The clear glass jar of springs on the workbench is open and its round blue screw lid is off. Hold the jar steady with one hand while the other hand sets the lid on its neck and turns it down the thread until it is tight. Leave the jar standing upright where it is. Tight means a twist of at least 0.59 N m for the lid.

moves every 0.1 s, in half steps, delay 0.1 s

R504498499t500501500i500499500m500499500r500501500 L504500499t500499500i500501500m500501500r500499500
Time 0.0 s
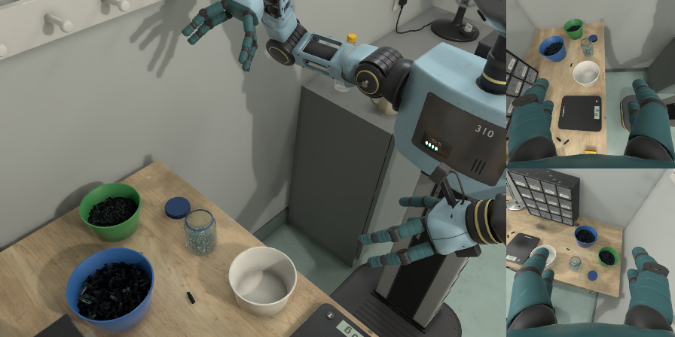C545 R484620454452557434414485550112t519434631i519566631m481566631r481434631e525655524 L558645361439567542567516573112t519566631i519434631m481434631r481566631e645662330

R498502498504500497500t500509500i500491500m500491500r500509500 L493500509500496502500t500488500i500512500m500512500r500488500
R488510498509500493500t500508503i500488504m500488504r500512504 L475500524503492506500
R473520496518500485500t500504500i500496500m500496500r500504500 L450500544507484509500t500489500i500511500m500511500r500489500
R459530494525500478500t500503499i500498499m500498499r500502499 L425500565510478515500t500498501i500504501m500504501r500496501
R448538492530502475500t500500498i500501498m500501498r500499498 L407500580513474518500t500488501i500519501m500519501r500481501
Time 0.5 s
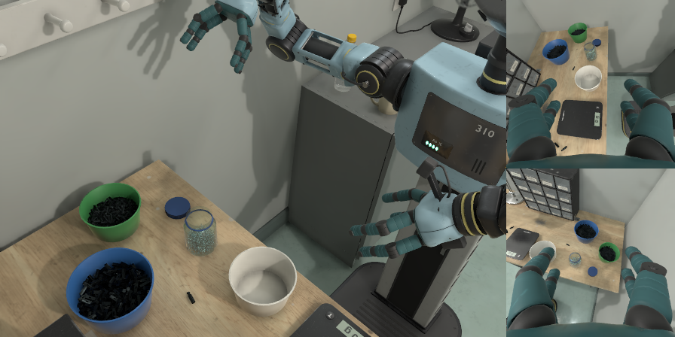C545 R480624453457567440413488548100t519442632i519558632m481558632r481442632e525650524 L549646367433563538560516579092t519554632i519446631m481446631r481554631e640663332

R446544488534502472500t500502499i500499499m500499499r500501499 L397500591516470522500t500496500i500506501m500506501r500495501
R446548488536502472500t500505501i500494501m500494501r500506501 L393500594518470521500t500486500i500520500m500520500r500480500
R447550486536502470500t500516502i500477502m500477502r500523502 L394500596518470523500t500502499i500498499m500498499r500502499e417516552
R449554484538504470500t500505501i500493501m500493501r500507501 L394500596518470525500t500504499i500493498m500493498r500506498
R450556482538504472500t500510500i500484500m500484500r500516500 L394500596518470525500
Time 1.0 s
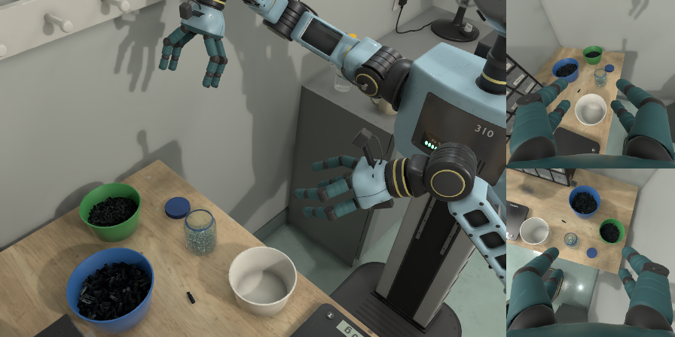C545 R467635451475589462412495547075t519453633i519544633m481544633r481456633e522632518 L524646387417548528538513592074t519547632i519457632m481457632r481543632e623665341

R454560477538504472500t500491499i500511498m500511498r500489498 L394500596521472527500
R455564475538504474500t500492499i500511498m500511498r500489498 L392500596521472527500
R463564471537504476500 L399500591518474525500i500499500m500499500e428520596
R469560471533504479500t500497499 L412500583518478523500e438512593
R479550473526502484500 L432500568513484520500e454498570
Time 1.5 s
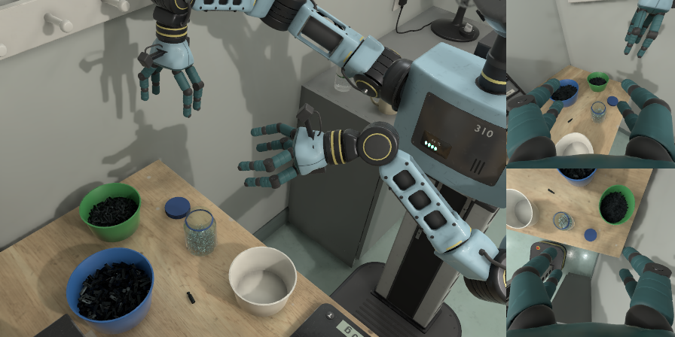C545 R457650446494599490413500548093t519445632i519554631m481554631r481446631e517618498 L499646406406529515517504598085t519550631i519450631m481450631r481550631e606668359

R488540476518502489500 L449500551511488517500e469484545
R495526483513500494500 L471498533508492511500e480482527
L489498518e490488514
L499498506501498504500
hold
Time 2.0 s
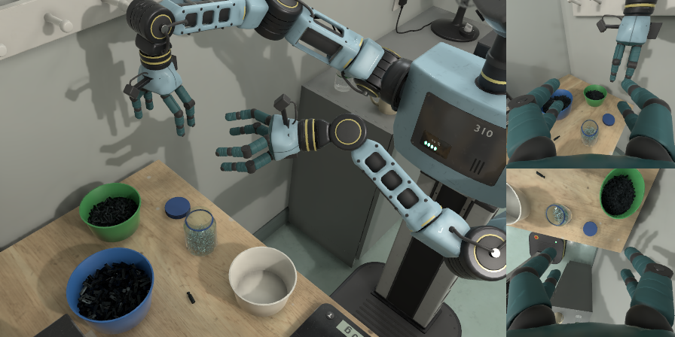C545 R455656442500600500413500549094t519445631i519555631m481555631r481445631e515617488 L491646413403521511511500599085t519550631i519450631m481450631r481550631e601665365

hold
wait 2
R506498499
R508496501 L506498499
hold
hold
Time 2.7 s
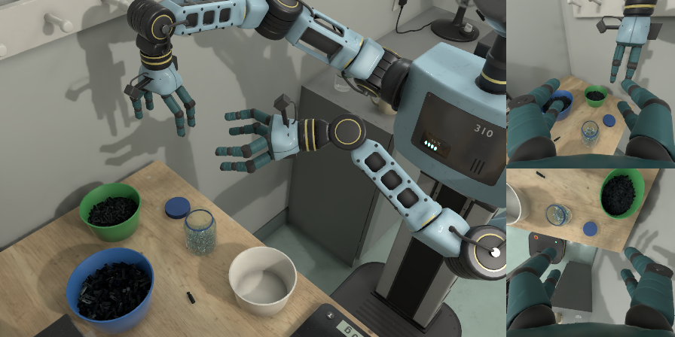C545 R455656442500600500413500549094t519445631i519555631m481555631r481445631e515617489 L491646413403521511511500599085t519550631i519450631m481450631r481550631e601665365

L504498499
hold
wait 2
R504504499e497512496 L504504499e498506502
R504514499e497522496 L504514499e498516502
R504526501e497534496 L504526499e498528502
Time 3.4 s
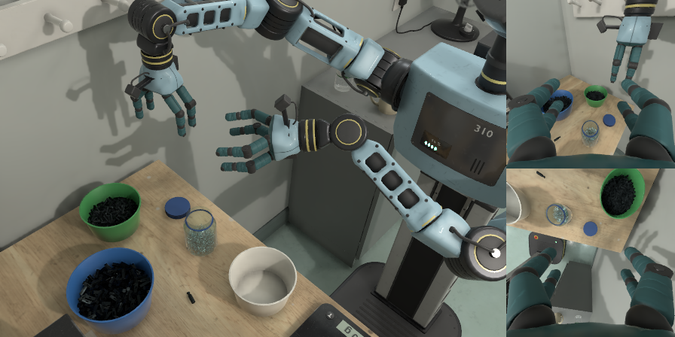C545 R456656442500600500413500549094t519445631i519555631m481555631r481445631e515617489 L491646413403521511511500599085t519550631i519450631m481450631r481550631e601666365

R504538501e499542496 L504538499e498538502
R504548499e499550496 L504548501e498548502
R504558499e498556498 L504558501e500554502
R504558499e498556498 L504558499e500554502
R504554501e498552498 L504554499e500552502
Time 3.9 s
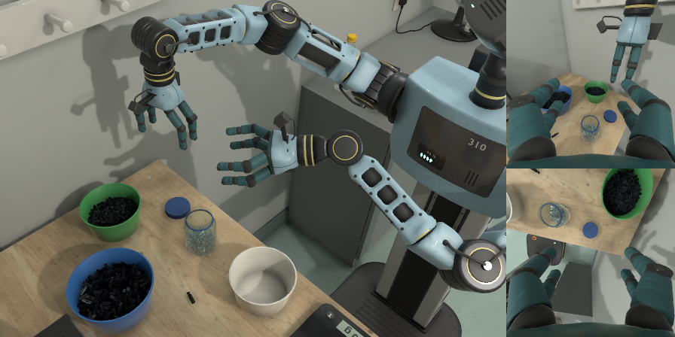C545 R456668442500600500413500549094t519445631i519555631m481555631r481445631e515629489 L492658413403521511511500599085t519550631i519450631m481450631r481550631e602677365

R504548501e500550498 L504550499e500548502
R504544499e499548496 L504546499e498546502
R504542499e499546494 L504544499e498544502
R504542499e499546494 L502542500e498544502
R504546499e499548496 L502546500e498546502
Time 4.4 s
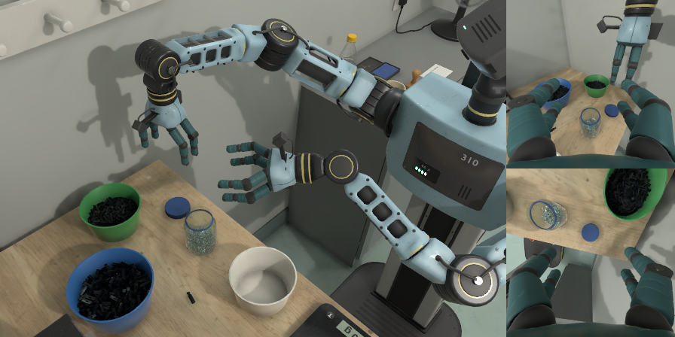C545 R456679442500600500413500549094t519445631i519555631m481555631r481445631e515640489 L492669413403521511511500599085t519550631i519450631m481450631r481550631e602688365

R504546501e499548496 L504546501e498546502
R504548501e500550498 L504548501e498548502
R504546501e499550496 L504546499e498548502
R504548499e499552496 L504548499e498548502
R504548499e499550496 L504548499e498548502
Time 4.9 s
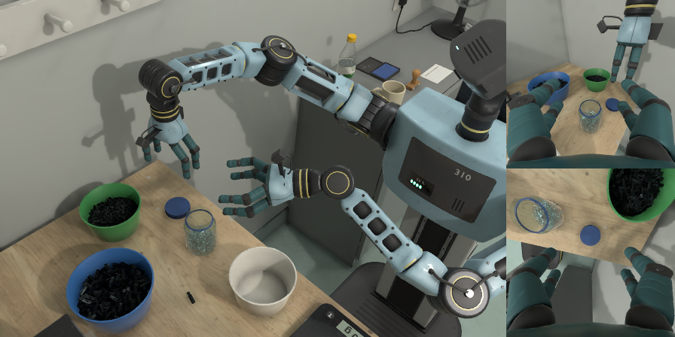C545 R456689443500600500413500549094t519445631i519555631m481555631r481445631e515648490 L492679413403521511511500599085t519550631i519450631m481450631r481550631e602697365

R504544499e499548494 L504544499e498546502
R504546501e499550496 L502546500e498548502
R504548501e499552496 L502548502e498548502
R504550499e499554496 L502552502e498550502
R504548499e499552494 L504550501e498550502
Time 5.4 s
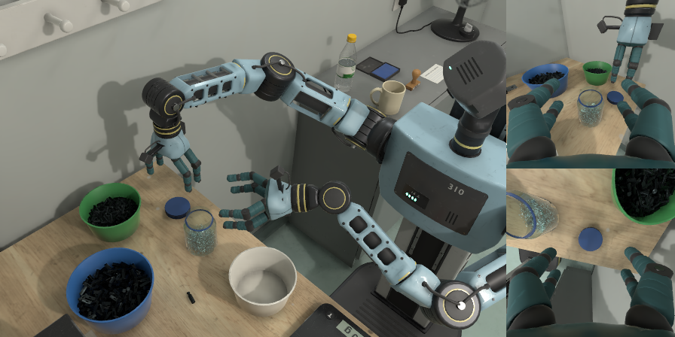C545 R456700443500600500413500549094t519445631i519555631m481555631r481445631e515659490 L491690413403521511511500599085t519550631i519450631m481450631r481550631e602708365

R504548499e499552494 L504548499e498550502
R504544501e499552494 L504542499e498548502
R502536502e499546492 L504534499e496542503
R502522500e499534492 L504524499e496528503
R504510499e499518494
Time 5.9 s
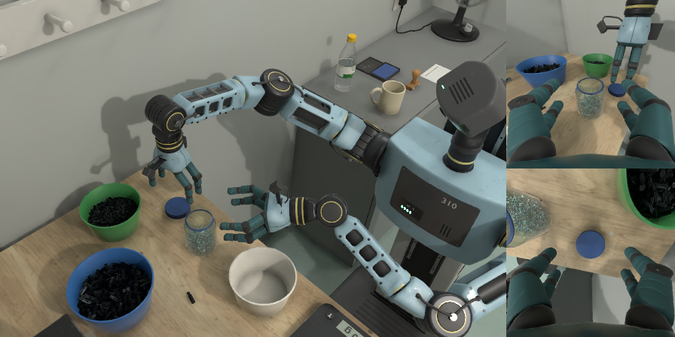C545 R456710443500600500413500549094t519445631i519555631m481555631r481445631e515672489 L492700413403521511511500599085t519550631i519450631m481450631r481550631e601720365

hold
hold
hold
hold
R502516500t500504500i500496500m500496500r500504500 L490512504t500503500i500497500m500497500r500504500e494488503
R500532500 L477524506502500500500e494482503
